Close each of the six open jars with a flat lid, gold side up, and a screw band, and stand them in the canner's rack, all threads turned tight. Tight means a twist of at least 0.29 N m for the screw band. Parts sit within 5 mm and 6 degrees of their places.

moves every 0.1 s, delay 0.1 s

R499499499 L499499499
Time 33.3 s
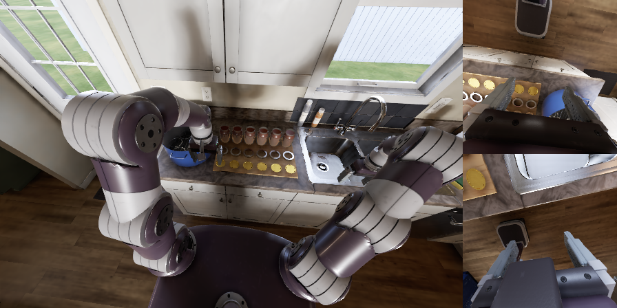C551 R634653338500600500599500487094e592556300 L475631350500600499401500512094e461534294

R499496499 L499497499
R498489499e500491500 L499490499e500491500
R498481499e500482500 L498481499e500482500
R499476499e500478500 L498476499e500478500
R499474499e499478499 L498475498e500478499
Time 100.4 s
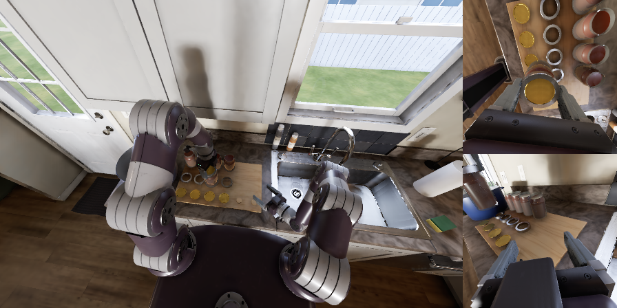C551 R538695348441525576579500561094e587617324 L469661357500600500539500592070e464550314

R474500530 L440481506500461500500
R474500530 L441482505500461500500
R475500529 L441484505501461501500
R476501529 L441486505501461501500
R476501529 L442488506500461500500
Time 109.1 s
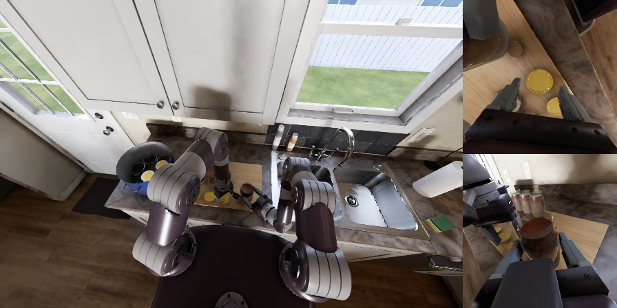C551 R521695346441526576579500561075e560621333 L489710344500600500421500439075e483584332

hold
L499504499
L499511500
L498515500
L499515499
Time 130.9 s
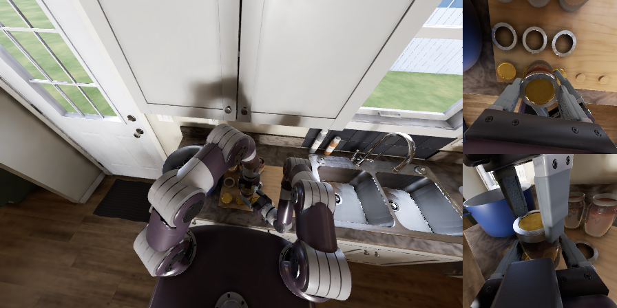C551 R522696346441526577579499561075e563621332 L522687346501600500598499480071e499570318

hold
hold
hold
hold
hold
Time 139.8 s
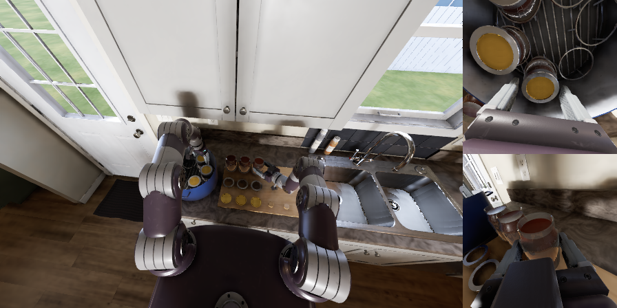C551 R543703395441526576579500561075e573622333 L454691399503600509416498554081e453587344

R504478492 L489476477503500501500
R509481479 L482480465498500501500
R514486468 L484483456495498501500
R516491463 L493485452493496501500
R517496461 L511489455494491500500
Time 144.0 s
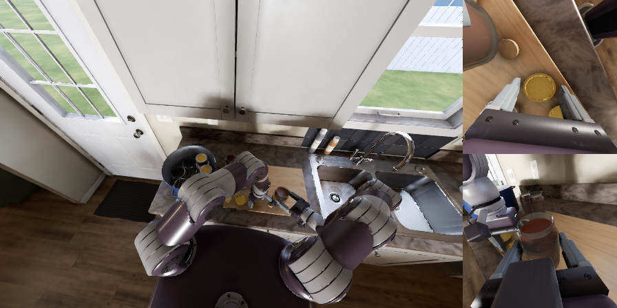C551 R567696341441526576579500561075e611614303 L534719339500600500419500441076e510599319

hold
hold
L499499499501500500479
hold
hold
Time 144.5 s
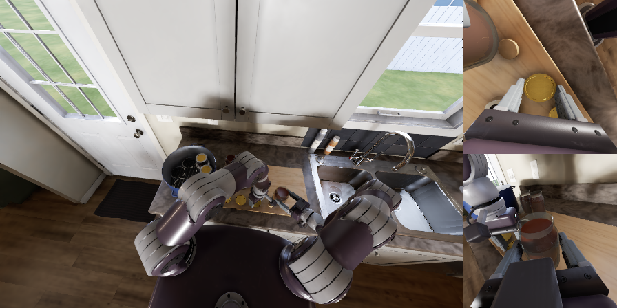C551 R567696341441526576579500561075e611614303 L534719339500600500419500441061e510599319

hold
L498498499
L498489499
L499478499500499500500
L499467499499493500500
L499458498499488500500
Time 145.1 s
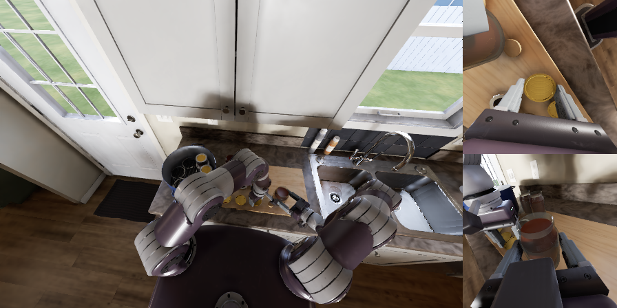C551 R567696341441526576579500561075e611614303 L534712339500600500420500439061e510594318

L498452499500484500500
L499450499500482500500
L506451499500479500500
L514456499499476501500
R499498499 L528470500499474501500
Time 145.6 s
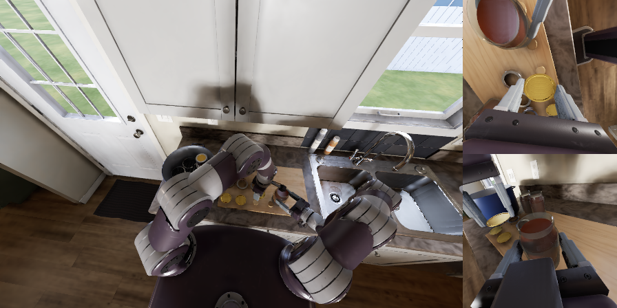C551 R567696341441526576579500561075e612614303 L537687339501600501445501416061e505574313

L538486500500475500500
L534496500500481500500
L523498500500488499500
L510499500501494499500
L501499499501498499500
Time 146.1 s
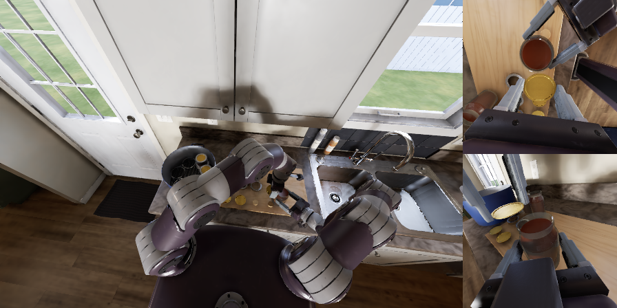C551 R567696341441526576579501561075e611614303 L551681340499600499477499403061e510576310

hold
hold
L509499500
L519500500
L525500500
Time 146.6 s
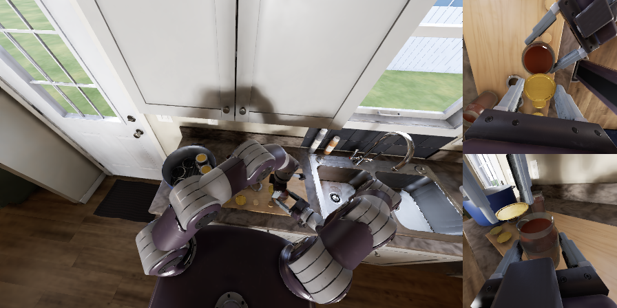C551 R567696341441526576579500561075e612614303 L556681340500600500479500402061e512577310

L526500500
L519502500
L510505499
L504505499
L500503499
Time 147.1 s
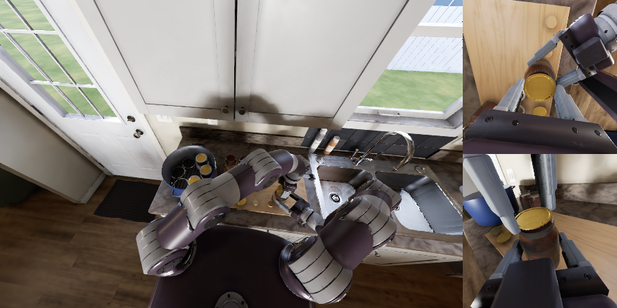C551 R567696341441526576579500561075e611614303 L566683340499600500478500402061e517585310

L499501499
L498500499500500500514
hold
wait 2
L498498499
L495492502500499500500
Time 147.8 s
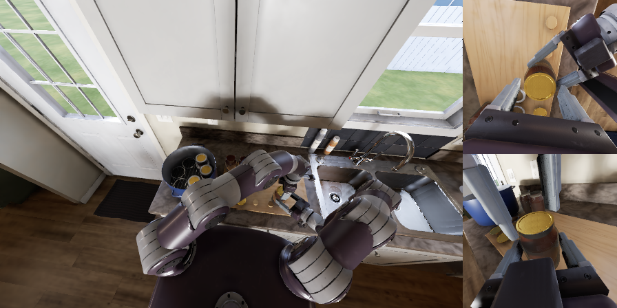C551 R567696341441526576579500561075e611614303 L566684340500600500478500402075e517586310

L489487507500497500503
L478490517500494499500
L467497526500491500500
L461499531500489500500
L460501532500488500503
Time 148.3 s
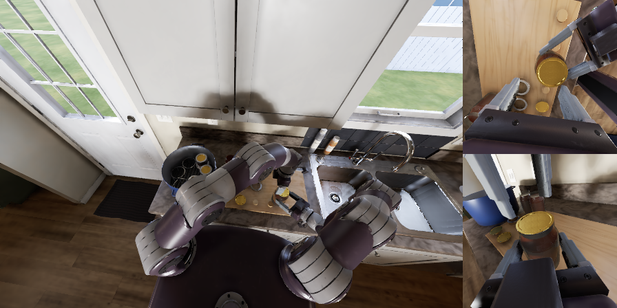C551 R567696341441526576579500561075e611614303 L557681348500600500487500401078e512582315

L464509529500488500500
L467519526500488500500
L477532517501491501500
L487543509501493501500
L493547504501494500500
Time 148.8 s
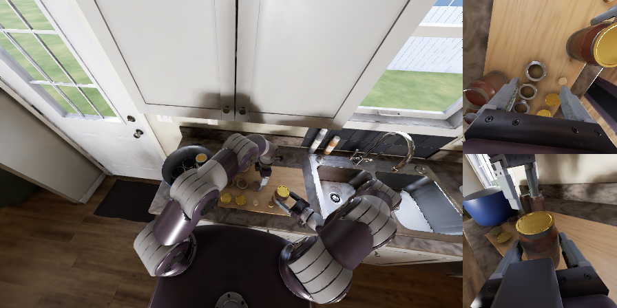C551 R567696341441526576579500561075e612614303 L540690363500600499508499400081e504586325

L495544502501495499500
L497534501501496499500
L498523500501497500500
L498511499
hold
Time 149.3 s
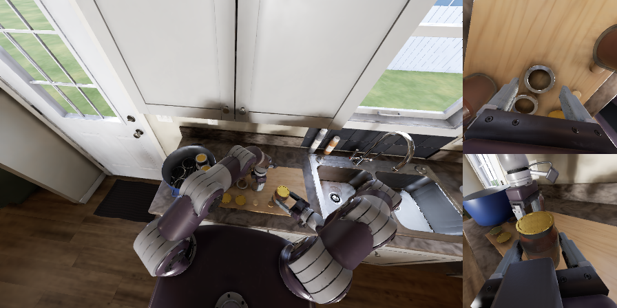C551 R567696341441526576579500561075e611614303 L538710365500600500517500402081e505603328

hold
hold
L500507499
L501514500
L501517499
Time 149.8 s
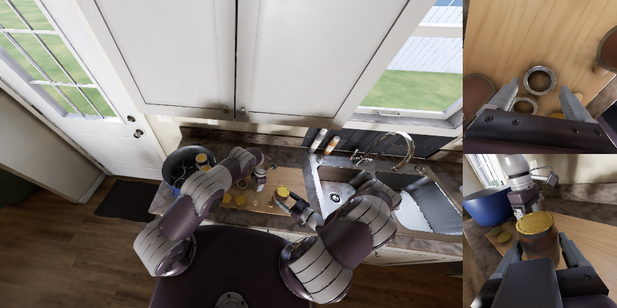C551 R567696341441526576579500561075e611614303 L538713365500600500517500402081e506605329

L500516499
L499512499
L498507499
L498503499
hold
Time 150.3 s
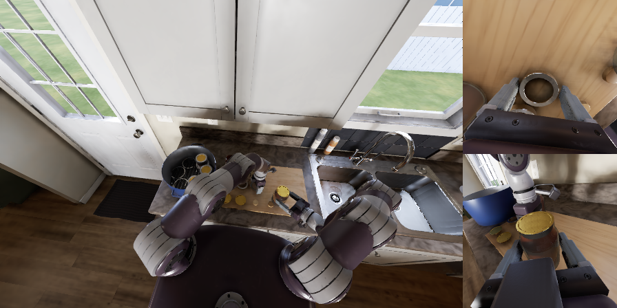C551 R567696341441526576579500561075e611614303 L539720365499600500517500402081e506613329

hold
L499499498500500499496
hold
hold
hold
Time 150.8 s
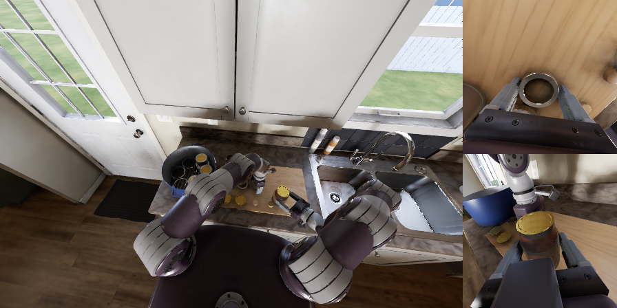C551 R567696341441526576579500561075e611614303 L538721365500600500517500402077e506613329

L499498499500500500473
hold
L499497499
L499489499
L498479499
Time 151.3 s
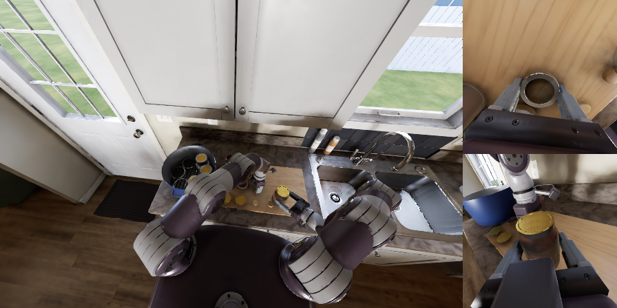C551 R567696341441526576579500561075e611614303 L539720365500600500517500402070e506613329

L498467499
L499458499
L499452498
L499450498
L500450496
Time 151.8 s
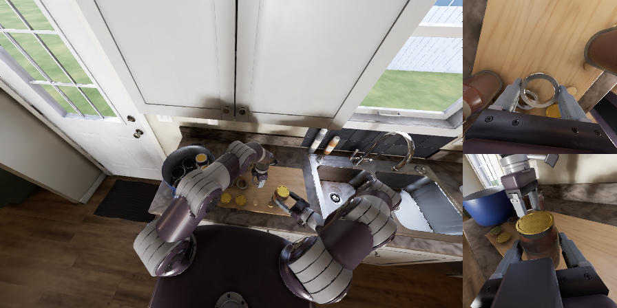C551 R567696341441526576579500561075e611614303 L539700365501600501517500402070e505596327

L503451492
L511465479
L520478467
L524490461
L524496462
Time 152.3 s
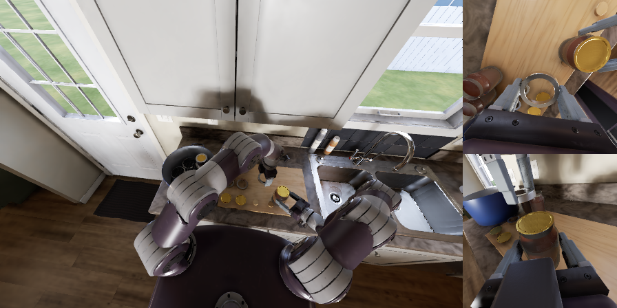C551 R567696341441526576579500561075e612614303 L546681355500600500517500402070e505579320

L518499470
L511499480
L505499489
hold
hold
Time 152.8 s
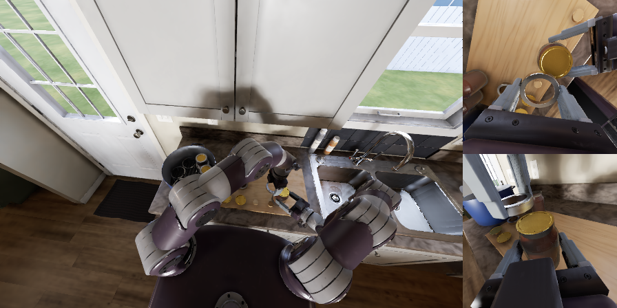C551 R567696341441526576579500561075e611614303 L553681344500600500517500402070e510577312

hold
L509499496
L520500494
L526500492
L526501493
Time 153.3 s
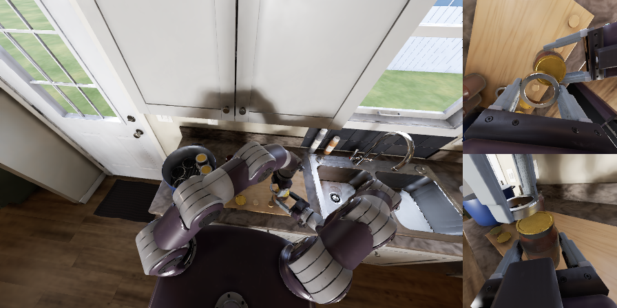C551 R567696341441526576579500561075e611614303 L559681342500600500517500402070e513580312

L518504494
L508507497
L501507498
L499506499
L499506499
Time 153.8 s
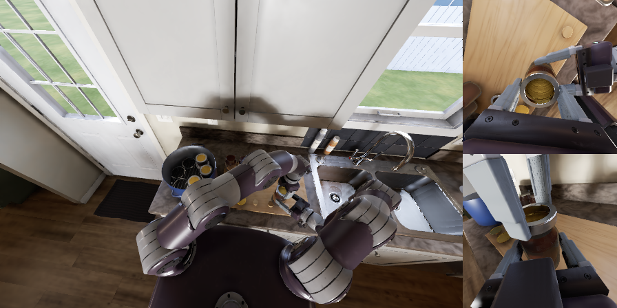C551 R567696341441526576579500561075e611614303 L566685341500600500517500402070e517586310

L499506499
hold
L498501499
hold
hold
L498501499501515500500
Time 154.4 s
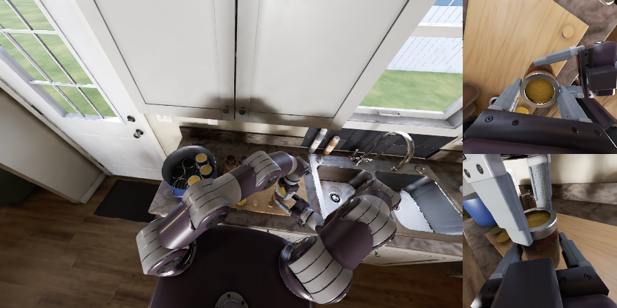C551 R567696341441527576579500561075e611614303 L566687340500600499517499401070e518588311

L498501499501530500500
L498501499501541500500
L498501499501548500500
L498501499501551500500
L498501499501551500500
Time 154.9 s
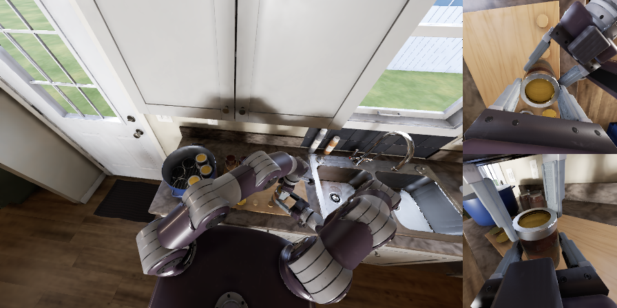C551 R567696341441527576579500561075e611614303 L566687340500600500451500413070e518588311

L498501499501552500500
L498501499501552500500
L498501499500552501500
L498501499500552501500
L498501500501552500500
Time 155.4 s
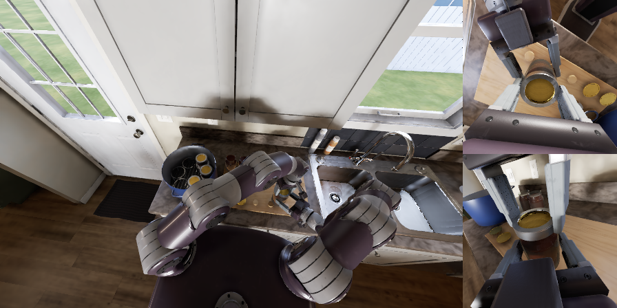C551 R567696341441527576579501561075e611614303 L566687340500600499402500481070e518588311

L498501499501552500500
L498501499501552501500
L498501499501552501500
L498501499501552501500
L499501499501552501500
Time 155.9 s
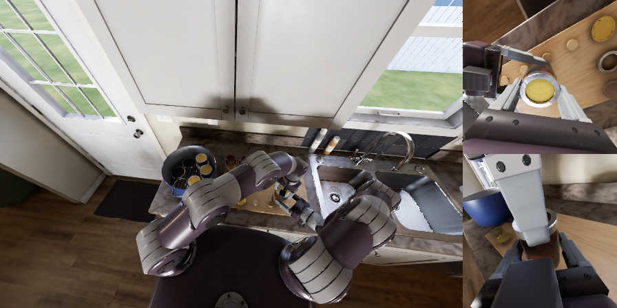C551 R567696341441526576579501561075e611614303 L566687340501600499437501578070e518588311

L499501499501552501500
L499501499501552500500
L499501499501553500500
R498497499501500500500 L499501499502552500500
L499501499502552500500
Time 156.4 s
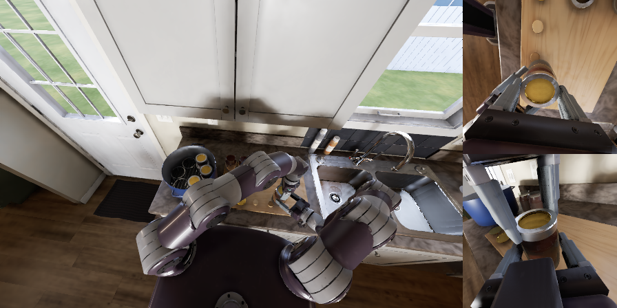C551 R567696341441526576579500561075e611614303 L566687340500600499530501595070e518589311

L499501499501552500500
L499501499501553500500
L499501499501552500500
L499501499500552500500
L499501499500552500500
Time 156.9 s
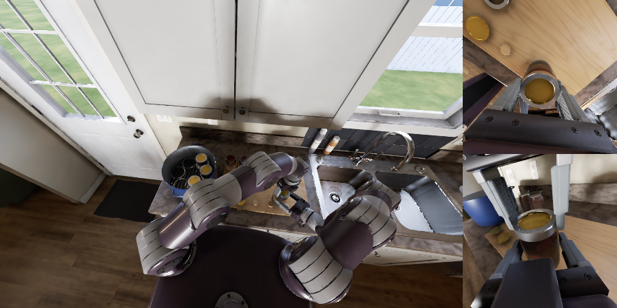C551 R567696341441526577579500561075e611614303 L566687341499600500593501538070e518589311

L498501498500552500500
R498496498 L498501498500551500500
L498501498500543500500
L498501499501532500500
L498501499501518500500
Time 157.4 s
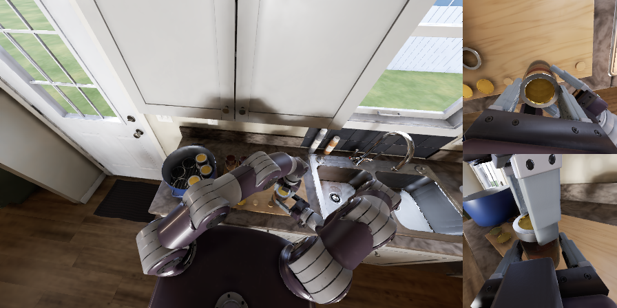C551 R567696341441526577579501561075e611614303 L566687341500600499583499445070e518589311

hold
hold
L498501499501501501510
hold
hold
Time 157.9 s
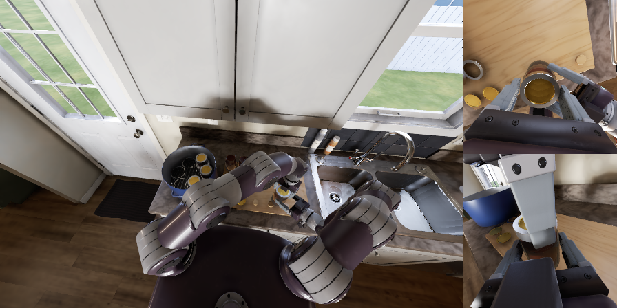C551 R567696341441526577579501561075e611614303 L566688341500600500577500436080e518589311

hold
L498499499500498500500
L498499499500486499500
L499498499500472499500
L499498499500461500500
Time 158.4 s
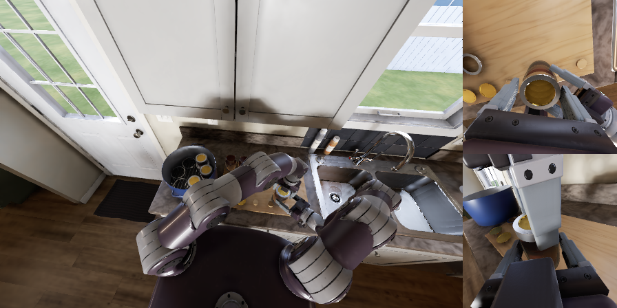C551 R567696341441526576579500561075e611614303 L566688341500600500585500448080e518589311

L498499498500454500500
L498499498500451500500
L498498499500451500500
L499498499500451500500
L499498499500451499500
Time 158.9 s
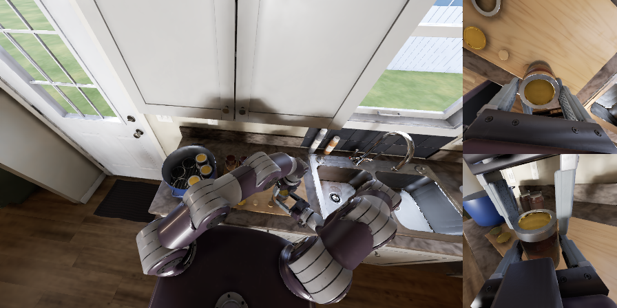C551 R567696341441526576579500561075e611614303 L566688341500600500597500525080e518589311

L498499499501450499500
L498498499500451500500
L498498498500451500500
L499499498500451500500
L499499498500450500500
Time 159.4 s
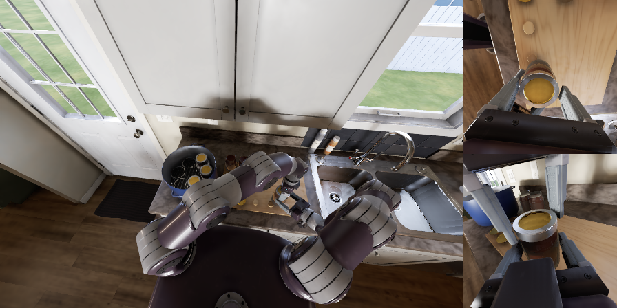C551 R567696341441526576579500561075e611614303 L566687341500600500529500596080e518589311

L498498499500452499500
L498498499500460499500
L498499499500468500497
L499499499500482500500
L499499499500494500472
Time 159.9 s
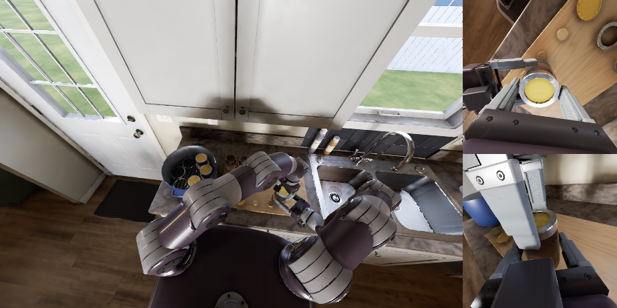C551 R567696341441526576579500561075e611614303 L566687341500600500456500590077e518589311

hold
hold
hold
L498499499500503500500
L498499499500515500500
L498499499500528500500
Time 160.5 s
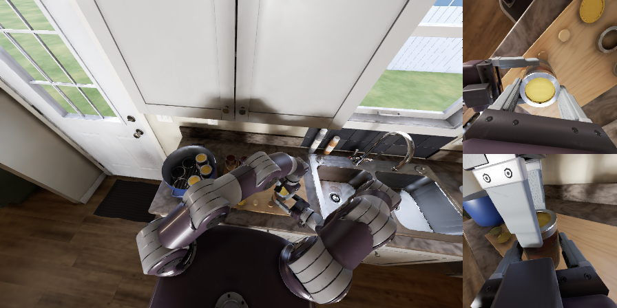C551 R567696341441526577579500561075e611614303 L566687341500600500455500589070e518589311

L498499499501540500500
L498499499501548500500
L498499499501551501500
L498499499501551501500
L498499499501551501500
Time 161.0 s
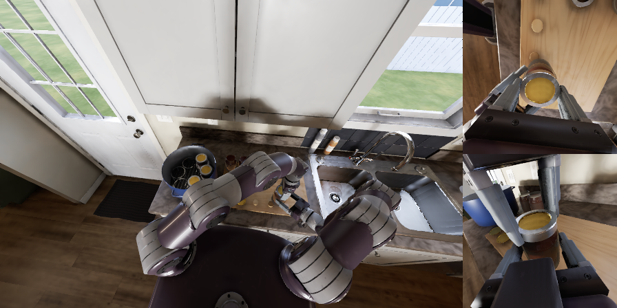C551 R567696341441526577579500561075e611614303 L566688340500600500529500596070e518589311

L498499499501552501500
L498499500501552501500
L498499500500551500500
L498499500500547500500
L498499499501541501500
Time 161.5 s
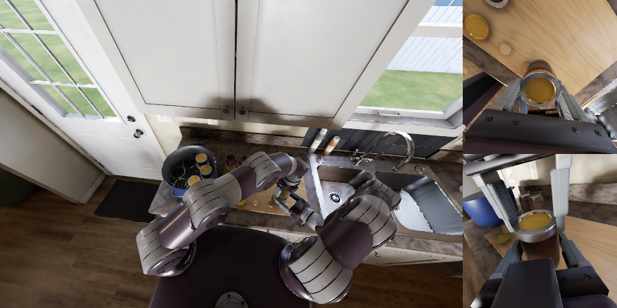C551 R567696341441526577580501561075e611614303 L566688340500600500596500529070e518589311

L498499499501533501500
L499499499501526501500
L498499500501522501500
R498498498 L498499500501521501500
L498499499500520501500
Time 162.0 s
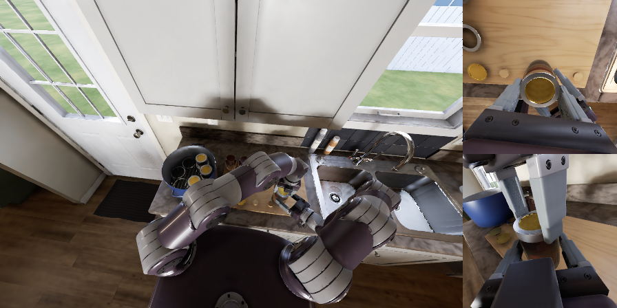C551 R567696341442525577580501560075e611614303 L566688340500600500597500474070e518589311

L498499498500517500500
L498499498500511500500
hold
R498497498501497500500
R498497498501497500500
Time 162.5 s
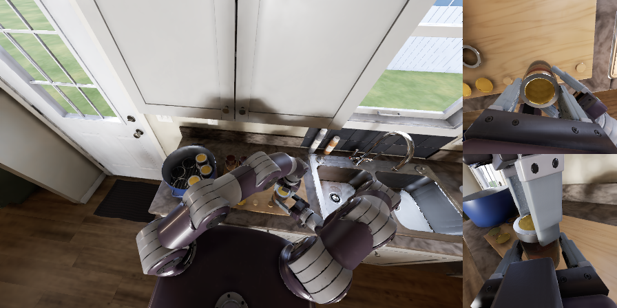C551 R567696341442526578580500560075e611614303 L566688341500600500588500452070e518589311

hold
R498498499500498500519
hold
hold
hold
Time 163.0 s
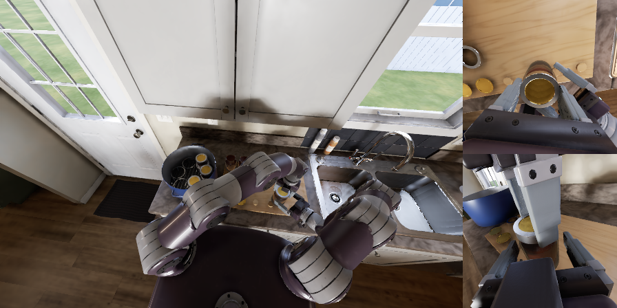C551 R567696341441526577580501561094e611614303 L566689340500600500587500451070e518589311

L499494500
L494489505
L488483511
L482478513500495500500
L476474513500488500500
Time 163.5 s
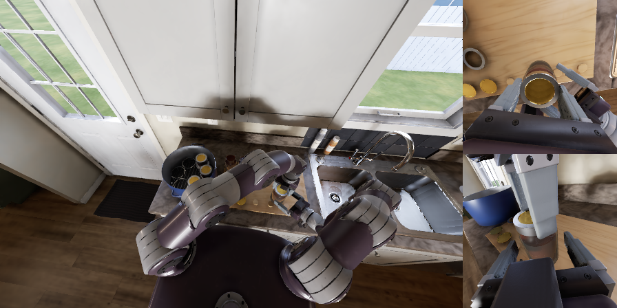C551 R567696341440526576579500562094e611614303 L564685343500600500587500450070e516587312

L469475509500477500500
L463477505500467500500
L459478502500463500500
L459478502500463500500
L459478502500462500500
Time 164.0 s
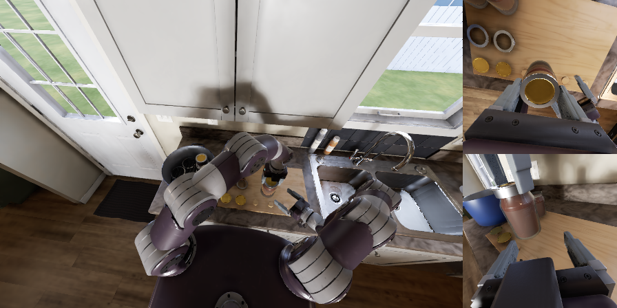C551 R567696341440526576579500562094e611614303 L549675348500600500599500488070e505572313

L460479502500462500500
L459479503499462501500
R498499500 L459478503499462500500
R493500507 L459479502500462500500
R486500515 L459479502500462500500
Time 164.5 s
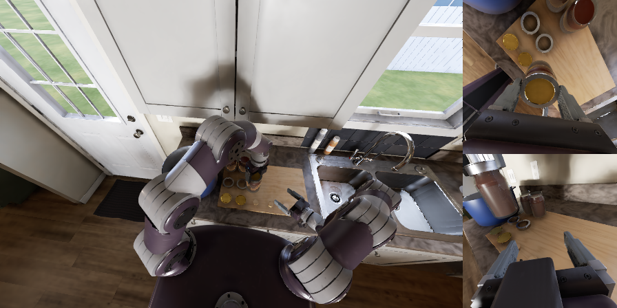C551 R567696341440526576579500562094e611614303 L526664351500600500578500562070e491559312

R479500522 L459480503500462500500
R475500527 L459481504500462500500
R473501529 L459483504499462500500
R474501529 L459486504499462500500
R474500529e465500529 L459489505500462500500
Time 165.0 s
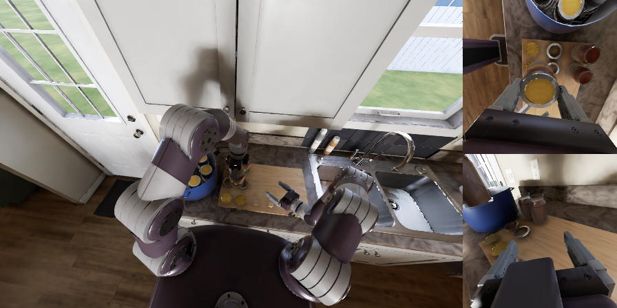C551 R558696353440526576579501562094e598615318 L506655353500600500525500597070e478550309

R474500529e465500527 L458490506500463500500e481494500
R474500529 L457492508500462500500e482495503
R474500530 L457495509500462500500e482497505
R474501530 L457497509500462500500e482500506
R475501528500501499500 L457497509501462500500e482501506
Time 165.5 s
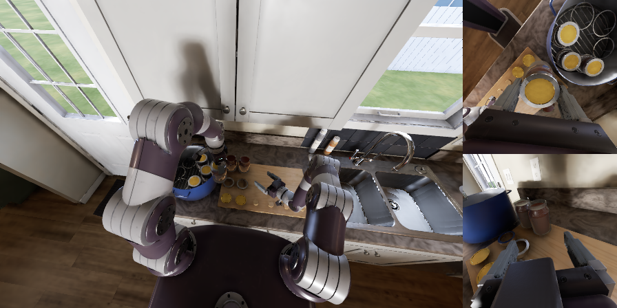C551 R542697371440525576579501562094e579615331 L482652358500600499449501586070e467546309

R480500523 L457497509501461500500e482502507
R486499516 L457497509500462500500e482503508
R493499507 L458497510500462500500e482503509
R499499501 L459497509500462500500
L458496509501462501500
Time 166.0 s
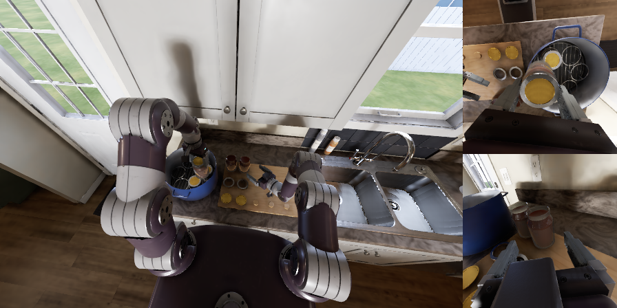C551 R533698382441526576579500561094e568615335 L459652363501600499405501531070e457547312

L459498509501462501500
L460499511501463500500
L463502513502466499500
L476511516505478499500
R500499499 L489521519508489499500
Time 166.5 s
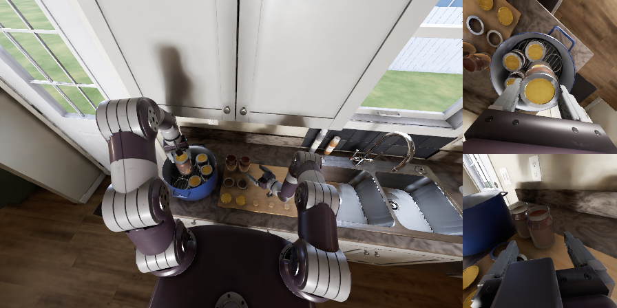C551 R534698382441526577579500561094e568615335 L437653370501600501407501463070e447551317

L498529518508496499500
L502533516507499499500
L502536512505500500500
L500535510504500500500
L495526516503500500500
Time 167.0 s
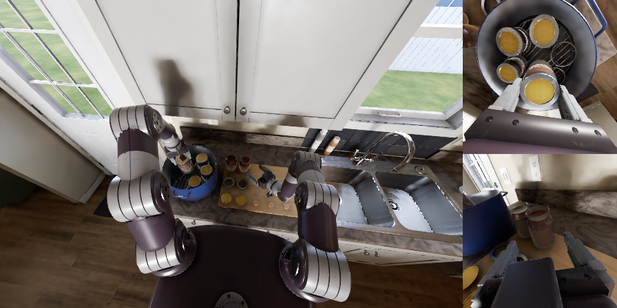C551 R533698382441526577579500561094e567615335 L434670379502599513411508455070e443561325

L489513524502500500500
L489504528502500500500
L491500528
L495497524502500500500
L499497519
